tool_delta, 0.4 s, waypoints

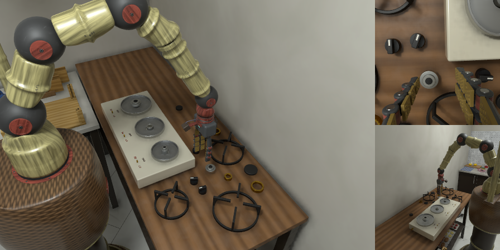R 57 893 862, -1 100 0, -45 -1 89, 58. Base. Camera 1008, -1 66 76, 100 1 0

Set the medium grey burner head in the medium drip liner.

R475480560501499500500
